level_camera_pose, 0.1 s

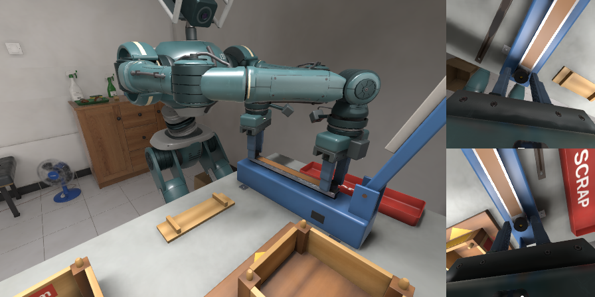R 242 261 393, 0 100 0, 87 1 50, 39. L 94 262 569, 1 100 0, -57 1 -82, 39. Base. Camera 1149, -1 40 91, 100 2 0
R561565348500600500587501550039 L523566392501600500443501418039 B500500500

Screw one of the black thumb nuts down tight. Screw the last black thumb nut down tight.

R561565348499600500552501585039 L524566392502600500490501401039
